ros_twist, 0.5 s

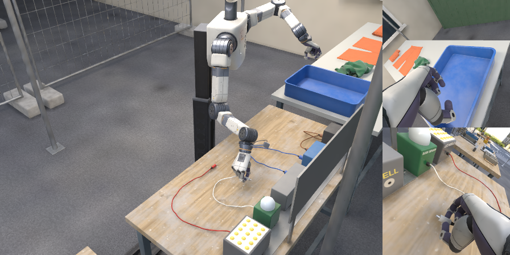R 340 -685 35, 18 -4 -98, -22 -98 0, 1, tips 18 35 106, 19 56 108, 6 45 63, -10 42 56, -22 41 51. L 521 298 271, 5 -8 -100, -83 -56 0, 20, tips 16 -23 106, 17 -71 108, 6 -44 74, -10 -40 66, -21 -39 60. Base. Camera 574 -1915 1221, -31 76 -57, 93 36 -3

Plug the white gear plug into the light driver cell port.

right_twist: {linear: {x: 0.007, y: -0.008, z: -0.001}, angular: {x: 0.00, y: -0.02, z: -0.19}}
right_gripper: {position: 0.000}
right_thumb: {thumb_x: 0.000, thumb_y: 0.000, thumb_z: 0.000}
right_index: {index_x: 0.000, index_y: 0.000, index_z: 0.000}
right_middle: {middle_x: 0.000, middle_y: 0.000, middle_z: 0.000}
right_ring: {ring_x: 0.000, ring_y: 0.000, ring_z: 0.000}
right_little: {little_x: 0.000, little_y: 0.000, little_z: 0.000}
left_twist: {linear: {x: 0.000, y: 0.000, z: 0.000}, angular: {x: 0.00, y: 0.00, z: 0.00}}
left_gripper: {position: 0.020}
left_thumb: {thumb_x: 0.000, thumb_y: 0.000, thumb_z: 0.000}
left_index: {index_x: 0.000, index_y: 0.000, index_z: 0.000}
left_middle: {middle_x: 0.000, middle_y: 0.000, middle_z: 0.000}
left_ring: {ring_x: 0.000, ring_y: 0.000, ring_z: 0.000}
left_little: {little_x: 0.000, little_y: 0.000, little_z: 0.000}
cmd_vel: {linear: {x: 0.000, y: 0.000}, angular: {z: 0.000}}
